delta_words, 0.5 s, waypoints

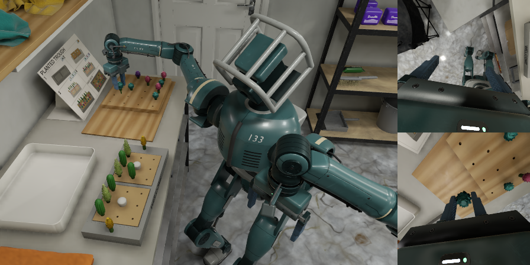R -352 771 1208, 0 100 1, 56 -1 83, 34. L 182 607 397, 0 100 0, -70 0 71, 110. Base. Camera 960, 1 66 75, 100 -2 0

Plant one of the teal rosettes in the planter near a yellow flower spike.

R right 45 up 12 near 193 ccw 9 close 33 L right 0 tipaway 0 B500500500
